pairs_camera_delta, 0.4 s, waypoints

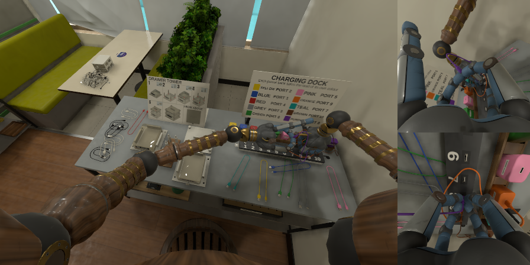R 623 98 933, 2 55 84, 79 -52 33, 7, tips 0 -16 178, 13 1 179, 1 10 179, -15 -1 179. L 443 29 723, 100 8 -6, -10 81 -58, 0, tips 0 7 161, 128 0 172, 0 -9 162, -116 0 177. Base. Head 0 54. Camera 885, 0 -59 -81

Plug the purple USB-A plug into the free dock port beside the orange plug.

R: position x=+0 y=+0 z=+3 rotation rx=-1.4 ry=-5.0 rz=-6.3 grip=-7 thumb thumb_x=+0 thumb_y=+9 thumb_z=-5 index index_x=-16 index_y=-1 index_z=-9 middle middle_x=-1 middle_y=-16 middle_z=-10 ring ring_x=+16 ring_y=+1 ring_z=-9 | L: position x=+0 y=+0 z=+0 thumb thumb_x=+0 thumb_y=-10 thumb_z=-8 index index_x=+1 index_y=+0 index_z=-1 middle middle_x=+0 middle_y=+17 middle_z=-14 ring ring_x=+0 ring_y=+0 ring_z=+0 | base forward=+0 left=+0 turn_left=+0.0 | head pan=+0.0 tilt=+0.1
